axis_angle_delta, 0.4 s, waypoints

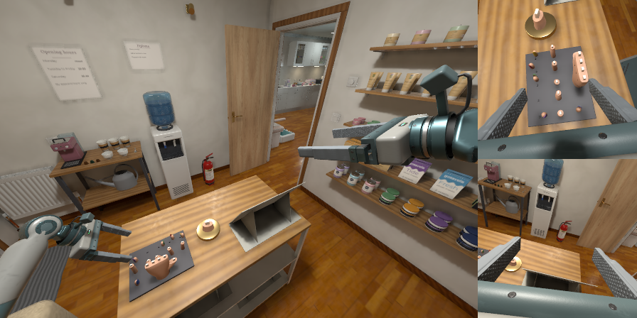R 525 -183 670, 76 50 -41, 59 -80 12, 128. L 486 476 214, 32 -48 -82, -83 -56 0, 110. Base. Camera 144 6 841, 86 5 -52, 6 -100 0

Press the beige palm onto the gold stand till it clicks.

right position: 0.0 0.0 0.0; rotation: 0.41 -0.91 0.05 0.1
left position: -1.3 -7.1 -4.0; rotation: 0.80 0.60 0.02 1.2; gripper: 5.9
base: 0.0 0.0 0.0
